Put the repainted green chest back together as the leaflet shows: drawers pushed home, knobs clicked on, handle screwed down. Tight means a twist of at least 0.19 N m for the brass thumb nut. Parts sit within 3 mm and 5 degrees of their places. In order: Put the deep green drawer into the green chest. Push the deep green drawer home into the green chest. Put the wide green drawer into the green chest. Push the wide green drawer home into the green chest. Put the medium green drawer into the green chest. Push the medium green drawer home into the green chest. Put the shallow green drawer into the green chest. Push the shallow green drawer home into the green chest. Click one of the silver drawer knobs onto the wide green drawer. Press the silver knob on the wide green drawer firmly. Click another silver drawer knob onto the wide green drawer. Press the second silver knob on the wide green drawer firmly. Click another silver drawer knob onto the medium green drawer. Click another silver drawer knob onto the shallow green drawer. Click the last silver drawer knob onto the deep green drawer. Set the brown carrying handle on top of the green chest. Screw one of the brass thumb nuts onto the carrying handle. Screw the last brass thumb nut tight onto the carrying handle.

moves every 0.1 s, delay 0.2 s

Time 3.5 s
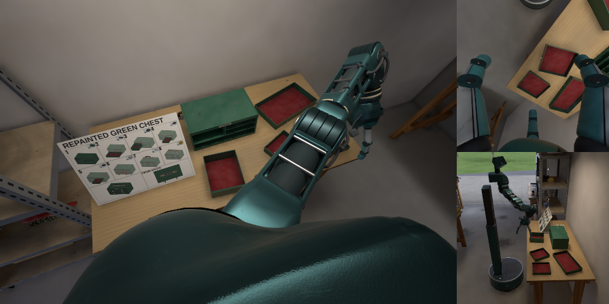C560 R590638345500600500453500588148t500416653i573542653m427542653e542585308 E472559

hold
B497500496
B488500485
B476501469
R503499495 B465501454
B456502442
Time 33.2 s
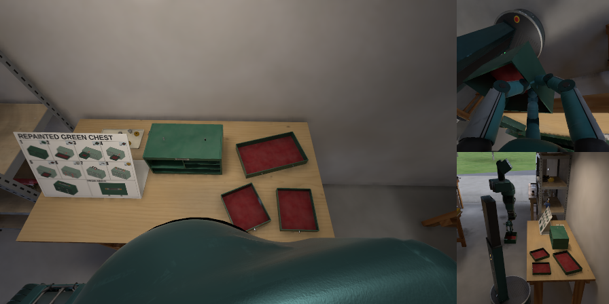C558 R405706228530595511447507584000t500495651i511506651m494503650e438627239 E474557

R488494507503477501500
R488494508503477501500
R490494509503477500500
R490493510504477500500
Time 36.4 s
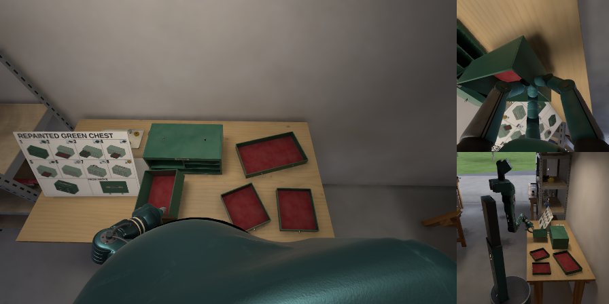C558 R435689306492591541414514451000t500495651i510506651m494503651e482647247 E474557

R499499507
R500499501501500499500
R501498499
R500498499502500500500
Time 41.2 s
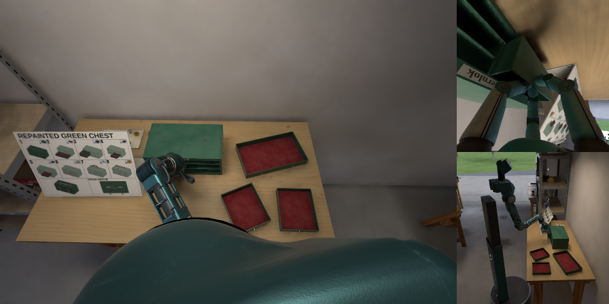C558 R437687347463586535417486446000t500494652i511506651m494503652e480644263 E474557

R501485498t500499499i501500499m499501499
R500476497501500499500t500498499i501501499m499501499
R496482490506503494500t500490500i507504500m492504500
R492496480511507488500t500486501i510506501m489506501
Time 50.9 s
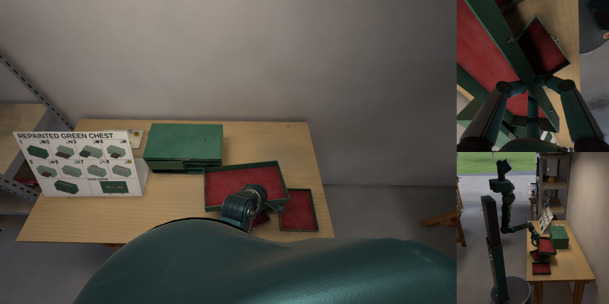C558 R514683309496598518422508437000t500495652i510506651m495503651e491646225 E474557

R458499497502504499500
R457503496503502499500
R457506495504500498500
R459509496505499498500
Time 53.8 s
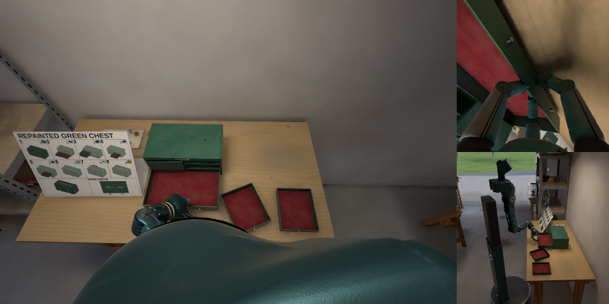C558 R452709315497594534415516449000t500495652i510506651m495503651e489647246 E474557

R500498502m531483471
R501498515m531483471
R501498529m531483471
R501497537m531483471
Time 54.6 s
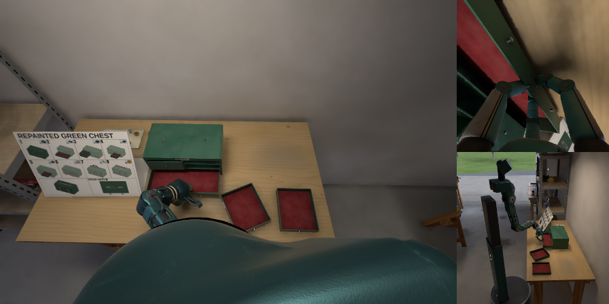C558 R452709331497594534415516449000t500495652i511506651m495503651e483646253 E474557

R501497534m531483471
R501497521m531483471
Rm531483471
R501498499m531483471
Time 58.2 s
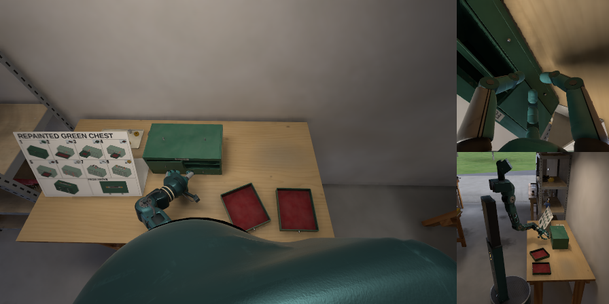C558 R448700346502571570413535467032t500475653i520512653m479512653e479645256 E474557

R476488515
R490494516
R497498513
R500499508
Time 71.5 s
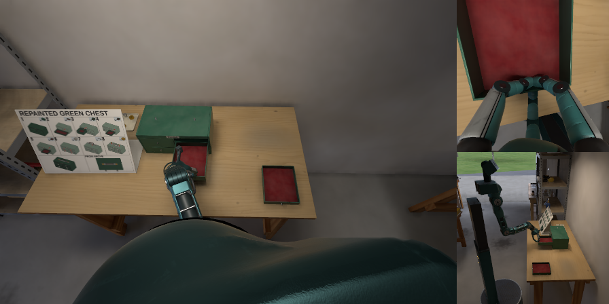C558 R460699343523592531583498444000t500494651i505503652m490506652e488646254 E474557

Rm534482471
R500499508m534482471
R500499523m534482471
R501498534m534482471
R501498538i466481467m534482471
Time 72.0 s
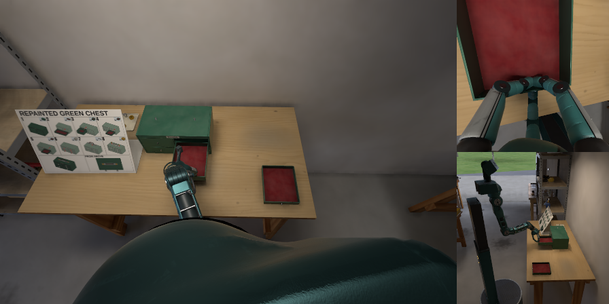C558 R460698344523592531583498444000t500494651i505503652m490506652e488646256 E474557

R501499538i466481467m534482471
R502499537i466481467m534482471
R501498536i466481467m534482471
R501498536i466481467m534482471
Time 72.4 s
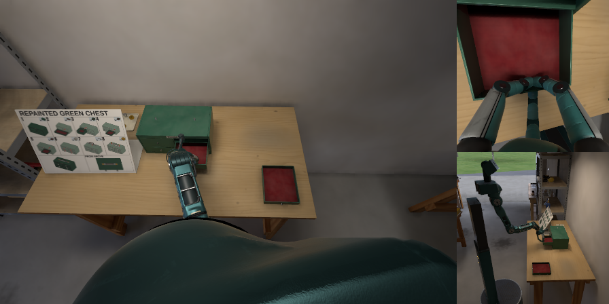C558 R460699359524592531583498444000t500494651i505503652m490506652e484642269 E474557

R501498529i466481467m534482471
R501498514i466481467m534482471
R500498503i466481467m534482471
Ri466481467m534482471
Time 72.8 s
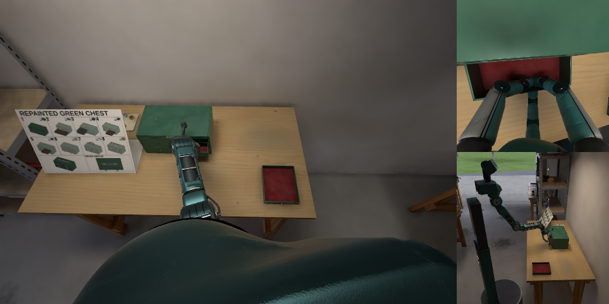C558 R461699374524592531583498444000t500494651i505503652m490506652e481635283 E474557

Ri466481467m534482471
Ri466481467m534482471
R500500500500500500500t500519488i473485477m527486480
R500499500t500507497i490494494m510495495
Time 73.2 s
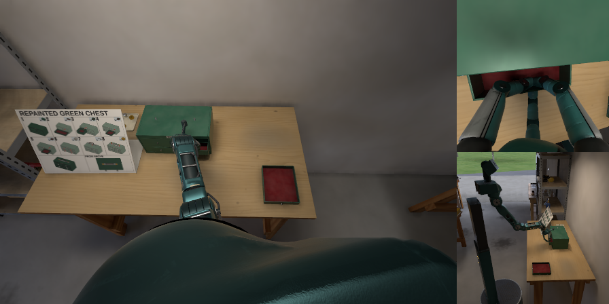C558 R461698375523592531583498444000t500494651i505503652m490506652e481635284 E474557

Rt500499500i501500500m499500500
R500498499t500499500
R500496499t500499499i501501499m499500499
R500486499t500498499i501501499m499500499
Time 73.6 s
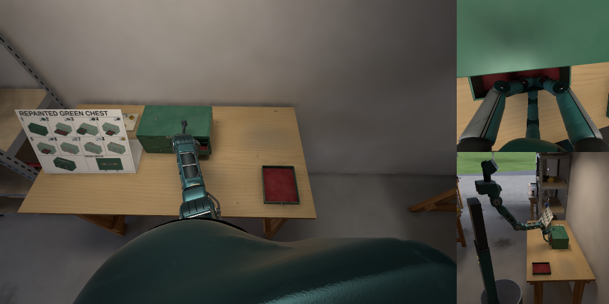C558 R461698374523592530583498444002t500492652i506503653m488507652e481635284 E474557

R500477498501500500500t500495499i506503499m496502499
R499479492506498503500t500488501i513508500m490506500
R498487485512495506500t500488501i513508500
R497500478518493509500i508505501m494503501
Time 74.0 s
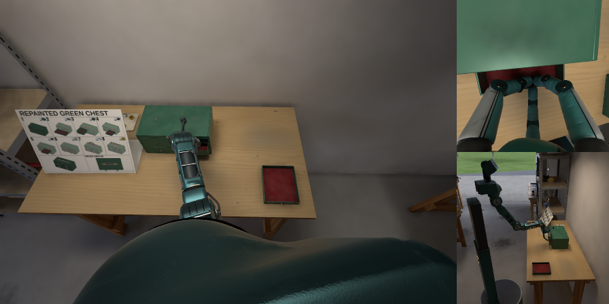C558 R461693374523592532583499444008t500489651i509505652m486508652e481635283 E474557

R496510477521492510500m500500501
R496519483520494508500
R496522493517497506500
R497524499514499505500
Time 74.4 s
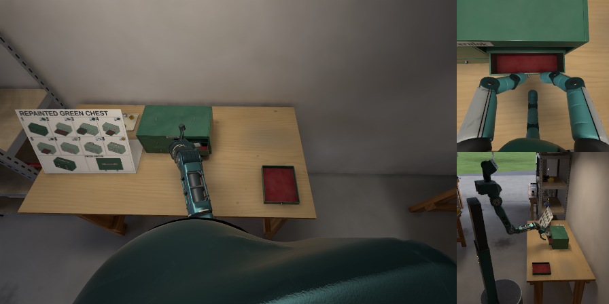C558 R459691368509584553587520454031t500478652i521512652m478513652e487644265 E474557

R500517508508500503500
R502507519
R501500527501500500500
R501500527t500499501
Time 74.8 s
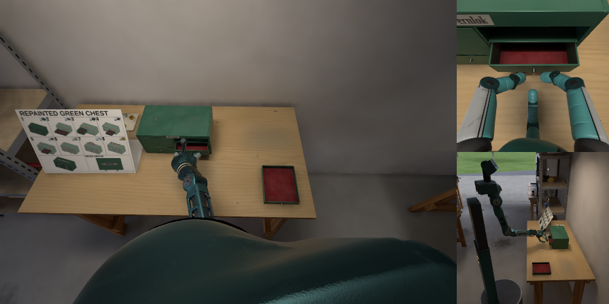C558 R457699368502572569586535462030t500478652i521512653m480512653e488645262 E474557

R501500522
R500499515t500498501
R500500507
hold
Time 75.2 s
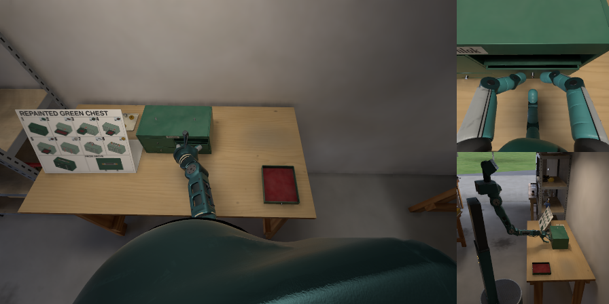C558 R458699378502572570586535462030t500478652i520512653m480512653e487642270 E474557

hold
Rt500496502
R501499503t500494502i502501501m499501500
R508499493t500491502i504502501m497501500
R518499480499500500500t500490502i505503501
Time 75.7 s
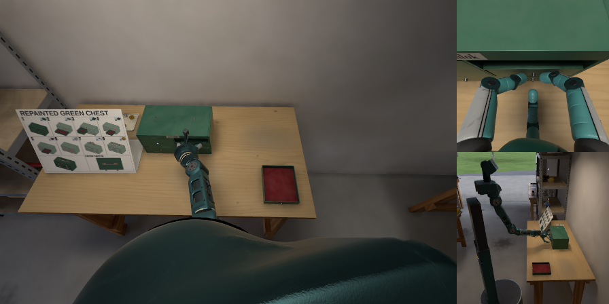C558 R458700379501572569586535462028t500479652i520511652m480512653e487642272 E474557

R534501471496500501500t500495501i503501500
R549501469494500501500t500501500
R557500469493499501500t500503499i499500500
R557500469493499500500t500503499i499500500
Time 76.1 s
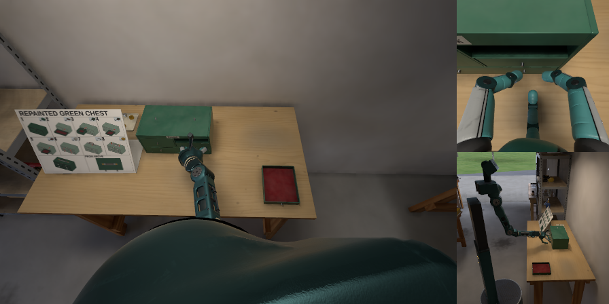C558 R465699371501574568586534461039t500470654i524514653m477513653e491645263 E474557

R557501470492500500500
R557502471492501500500
R557501471492501500500
R557500470492500499500
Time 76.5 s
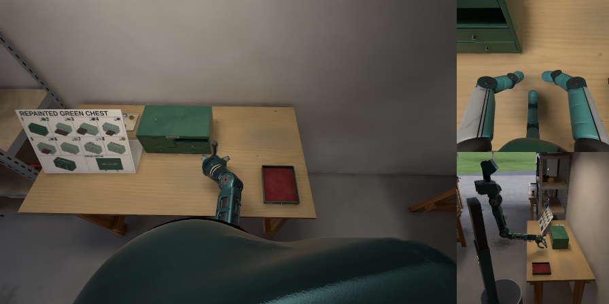C558 R489700359499580560586531459037t500473653i523513653m477513653e495647253 E474557

R557500469492500499500
R557500470492501499500
R558501470492501499500
R558502470491500499500
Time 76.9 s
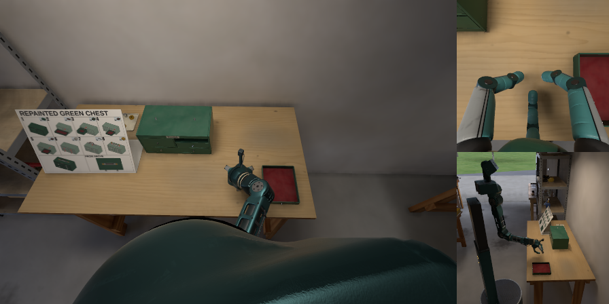C558 R516700344500587550586526455037t500473653i523513653m477513653e500647250 E474557

R557504470491500500500
R557506471491500500500
R557510472492501499500
R556514474493501499500
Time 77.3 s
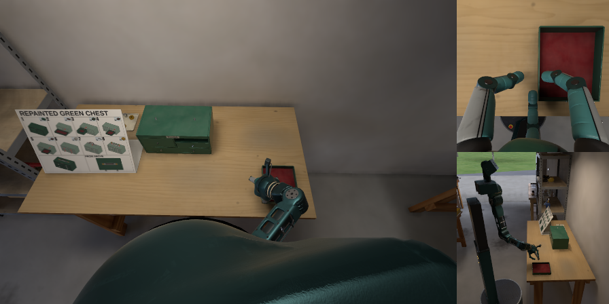C558 R537701332500591541585522453037t500473653i523513653m477513653e506646253 E474557

R539511482
hold
R502500499
R499499500499500499500
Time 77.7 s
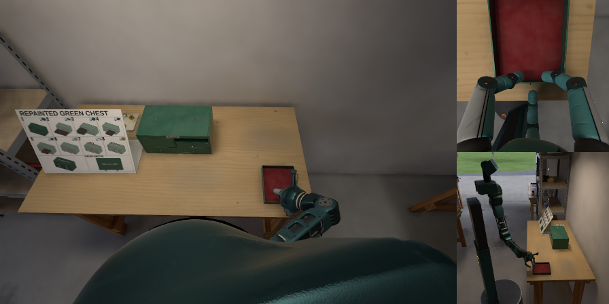C558 R558706322500594534585518451037t500473653i523513653m477513653e519642258 E474557

hold
hold
hold
hold
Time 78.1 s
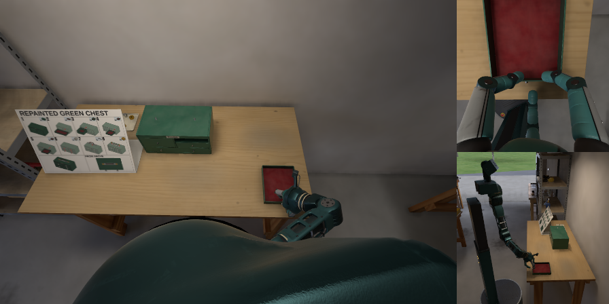C558 R559705321501594533585516450037t500473653i523513653m477513653e520642258 E474557

R499511502t500505500i495497500m504497500
R499520503t500506500m505497500
R499522503499500500500t500506500i495497500m505497500
R500517502t500506500i495497500m505497500
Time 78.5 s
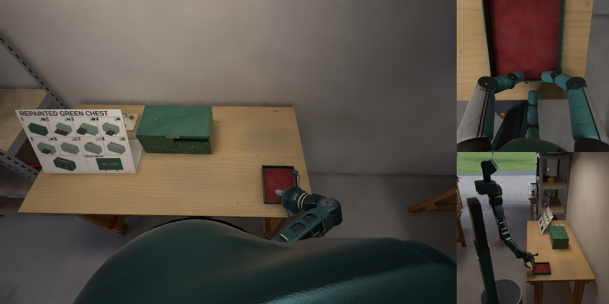C558 R559709322501595533585516450032t500476653i521512653m479512653e520641259 E474557

R500510500t500506500i495497500m505497500
R500503500t500506500i495497500m505497500
Rt500506499i494497499m504498500
Rt500506499i494497499m504498500
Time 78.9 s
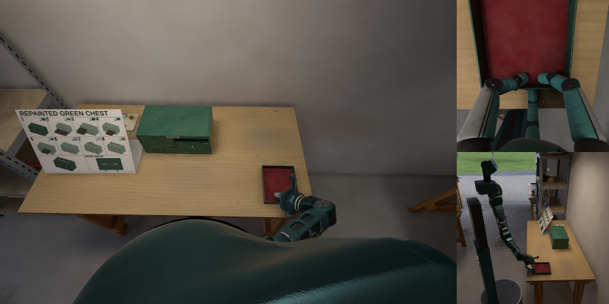C558 R559714322501595532585516450019t500483653i516509653m485509652e522641260 E474557

Rt500505500i495497500m504498500
Rt500504500i496497500m499500500
Rt500505500i495497500
Rt500506500i495497500
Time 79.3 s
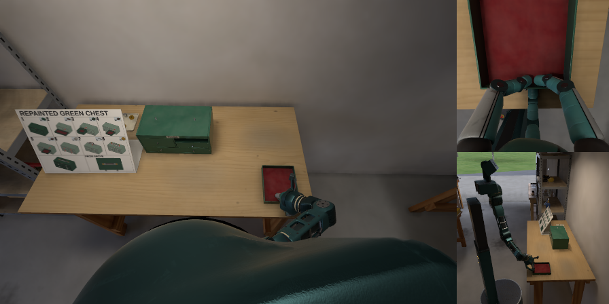C558 R559714322501595532585516450006t500490653i509505653m489507653e522641260 E474557

Rt500510494i487492491m515491492
Rt500518487i476486480m526485482
Rt500522484i472484475m530483477
hold
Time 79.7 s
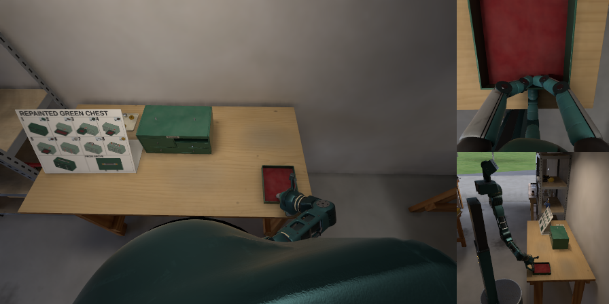C558 R559714323501595532585516450002t500493653i506504653m488507652e522641260 E474557

R500498500501500500500t500522485i472484475m530483477
R500493500t500523484m530483476
R500487499502500500500i471484474m531482476
R501483499i471483473m531482475
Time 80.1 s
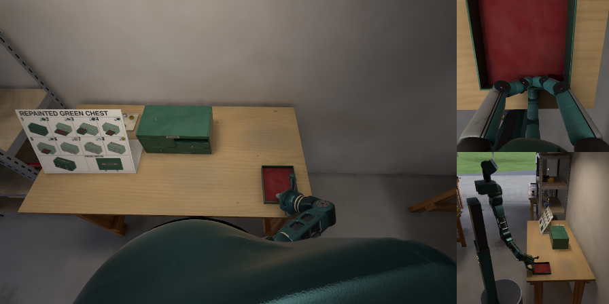C558 R558714322501595532585516450000t500493651i505503652m490506651e521641260 E474557

R500483499502500500500t500524483i470483472m532482474
R500489499502500500500t500526481i468482469m534480471
hold
hold
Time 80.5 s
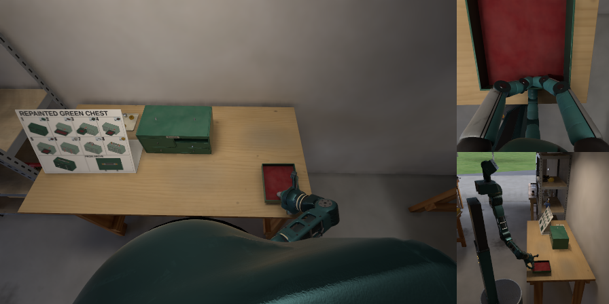C558 R559709322501594533585516450000t500494651i505503652m490506651e520642259 E474557

hold
R494498501
R486496503
R475494504
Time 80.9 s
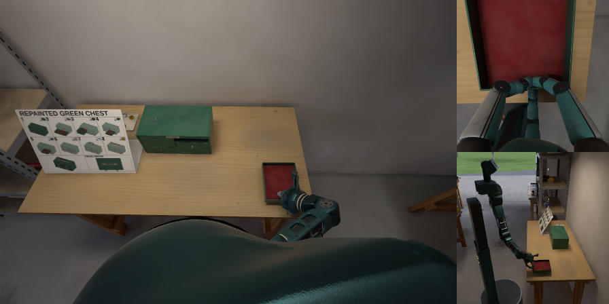C558 R559708322501594534585517450000t500494651i505503652m490506651e519642258 E474557

R467493506501500501500
R460492507
R456490508
R454490508500501500500
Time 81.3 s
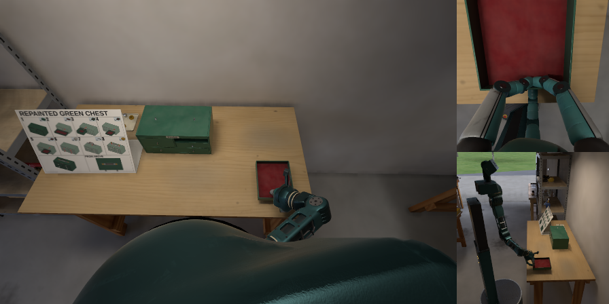C558 R547706324501594533585517450000t500494651i505503652m490506651e510645255 E474557

R454490509
R454489508501500501500
R454489508
R454490508
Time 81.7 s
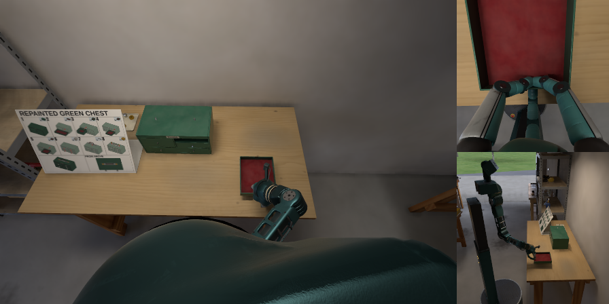C558 R531702327501595532585516449000t500494651i505503652m490506651e502647250 E474557

R453490508
R454490507
R454489507
R454489507
